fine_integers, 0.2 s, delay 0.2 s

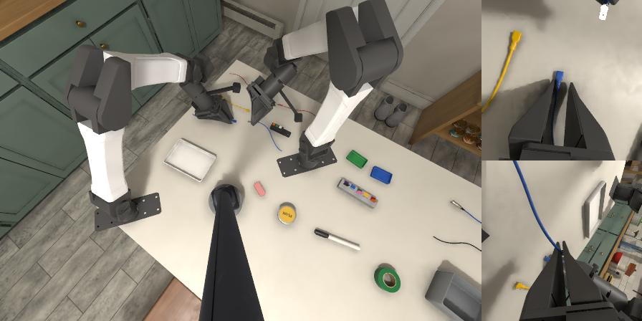R 222 -160 58, -22 78 -59, -45 45 77, 5. L 284 -90 15, -30 -38 -87, -85 52 6, 20. Camera -106 -16 619, 35 -10 -93, -28 -96 0
22179,-16016,5790,-8038,26651,14226,452,28432,-8961,1468,13146,-23113,2627,2021

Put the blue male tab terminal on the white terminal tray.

22189,-16011,5788,-8041,26647,14223,0,28590,-8450,1628,13122,-23301,2471,2029
